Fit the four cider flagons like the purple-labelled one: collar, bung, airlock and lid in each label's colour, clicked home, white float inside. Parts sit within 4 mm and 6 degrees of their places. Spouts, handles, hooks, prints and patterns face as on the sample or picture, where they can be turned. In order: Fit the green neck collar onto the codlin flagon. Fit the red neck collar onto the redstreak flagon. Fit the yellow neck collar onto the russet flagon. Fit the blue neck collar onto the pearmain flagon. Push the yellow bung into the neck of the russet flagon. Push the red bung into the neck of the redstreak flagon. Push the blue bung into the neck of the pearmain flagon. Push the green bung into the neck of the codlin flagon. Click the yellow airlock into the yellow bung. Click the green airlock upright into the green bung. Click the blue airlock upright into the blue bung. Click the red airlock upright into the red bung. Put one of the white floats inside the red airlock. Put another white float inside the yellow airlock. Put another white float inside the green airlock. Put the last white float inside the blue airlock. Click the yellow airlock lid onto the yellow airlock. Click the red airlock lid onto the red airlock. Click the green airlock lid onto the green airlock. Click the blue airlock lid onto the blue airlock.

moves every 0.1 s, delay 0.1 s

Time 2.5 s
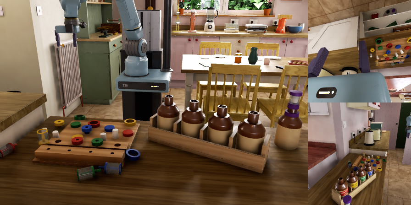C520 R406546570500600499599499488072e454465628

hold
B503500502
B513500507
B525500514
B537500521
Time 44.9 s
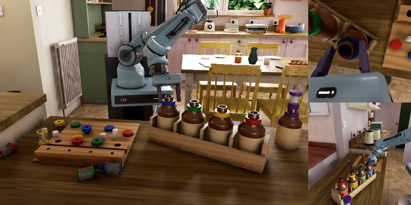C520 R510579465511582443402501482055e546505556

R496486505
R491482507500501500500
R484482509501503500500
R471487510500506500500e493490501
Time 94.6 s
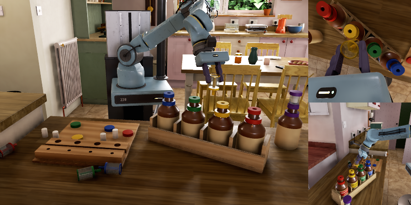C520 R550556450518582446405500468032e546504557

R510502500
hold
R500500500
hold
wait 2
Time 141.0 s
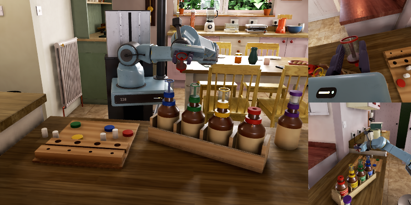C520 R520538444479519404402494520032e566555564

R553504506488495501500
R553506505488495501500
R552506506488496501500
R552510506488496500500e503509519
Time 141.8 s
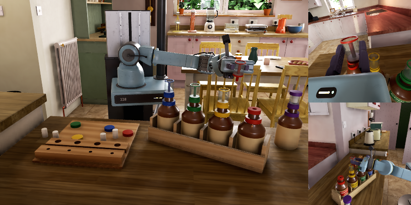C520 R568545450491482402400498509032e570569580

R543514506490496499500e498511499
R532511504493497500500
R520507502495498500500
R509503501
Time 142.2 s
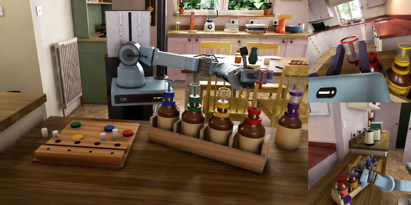C520 R586551452496468405400500504032e570572580

hold
hold
R500500500
R500500499
R499501497
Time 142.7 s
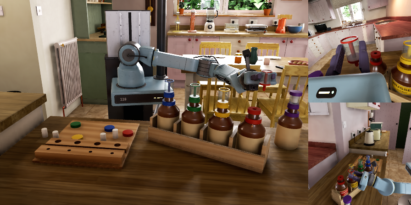C520 R589552453497466406400501503032e570574579

R496502493
R492503487500500501500
R488504481
R486506478
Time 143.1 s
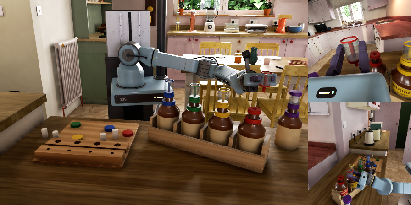C520 R587553450497466406400500503032e569575576

R486507477501500500500
R486506477
R486506477
R487507478500500501500
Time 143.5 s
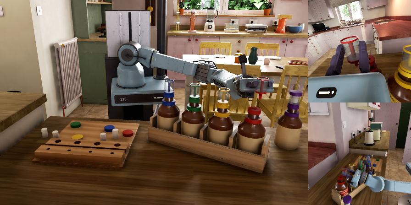C520 R581555440497467406400500504032e566578567

R488506480
R491505486
R494505491
R497506495
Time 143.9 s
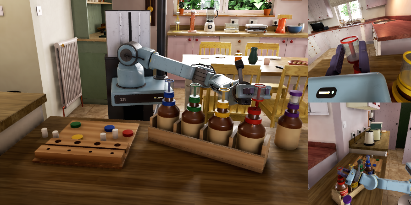C520 R576558432497467406400499504032e562581559

R499507498
R500509500
R501514500
R501514500
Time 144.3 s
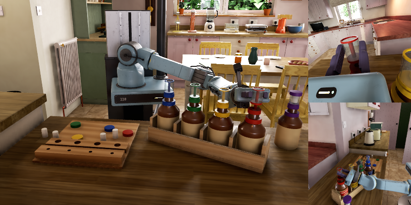C520 R574561430497467406400499504032e561583558

R501511500
R501507500
R502507500
hold
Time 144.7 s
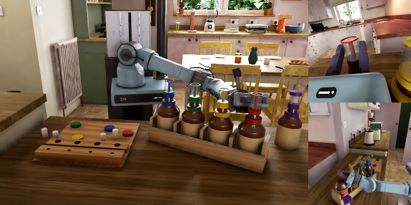C520 R574564430496466406400499504032e561585558

R503507499502499501500
hold
R502507500
hold
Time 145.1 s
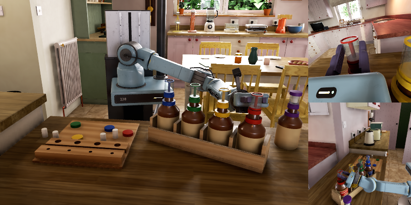C520 R574564430497467406400500504032e561585558

hold
R503509500
R503511500
R503515500
R502519499
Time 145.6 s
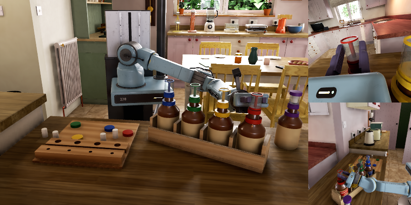C520 R574564430496466406400500504032e561585558

R503521499
R503522499
R503522499
hold
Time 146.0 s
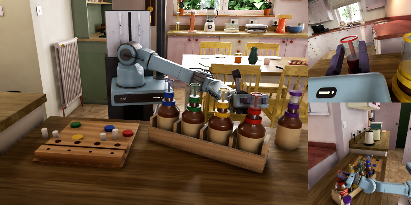C520 R574565430496464407400501504032e560586557

hold
hold
R503517499
R503515499
R503509499
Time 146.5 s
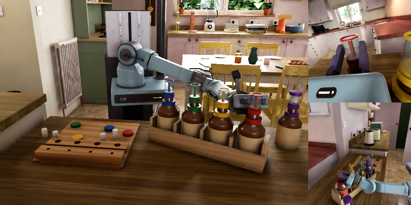C520 R574565430496464407400501504032e560586557

R502504499503500502510
R502501500
R502499500
hold
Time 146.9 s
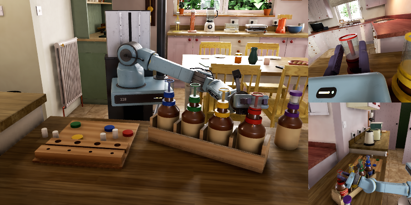C520 R574565430496466406400500504039e561586558

R500498500
R499496500
R499492501
R499484501
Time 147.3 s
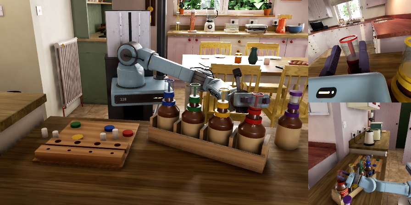C520 R574564430497467406400499504042e561585558

R499478500
R499475499501500500500
R500477499503500500500
R501484500507500499500
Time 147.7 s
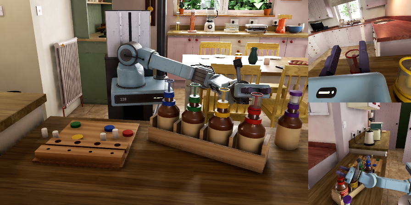C520 R574555430497468405400499504042e562580558

R501492500511500499500
R502500500515500499500
R502505500518500499500
R502506501519500499500
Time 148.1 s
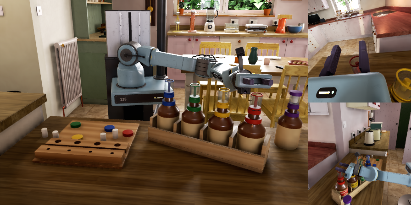C520 R574551430497483402400499503042e565566560

R502506501519500499500e493428498
R502507500518500499500e484428490
R503506501518500499476e476431485
R503505502515500499500e476447484
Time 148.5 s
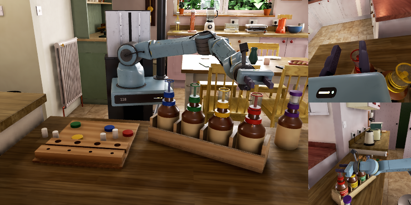C520 R575554430497510401400500503042e562537560

R502506502510500499500e481466487
R502509501506500500500e490486492
R501510500e498500498
R500512500e504509500
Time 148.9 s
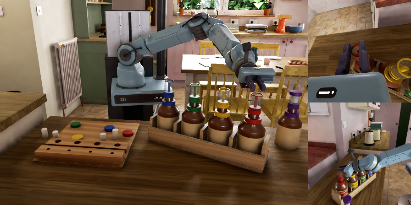C520 R577556431497526403400500503018e555521555

R499514500e506512502
R499517500e506514501
R499523500e506515501
R499525500e505513500
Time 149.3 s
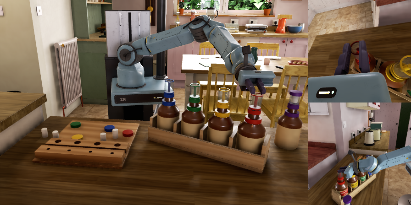C520 R577558431497525403400501503019e557525555

R499527499e502509497
Re500506496
R500527499
hold
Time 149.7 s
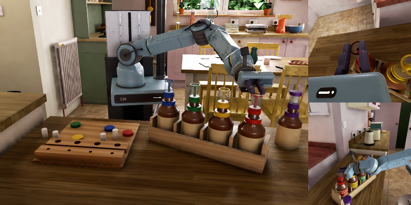C520 R577558431498522402400503503018e559529556

hold
R500524499
R500519499
R500510499
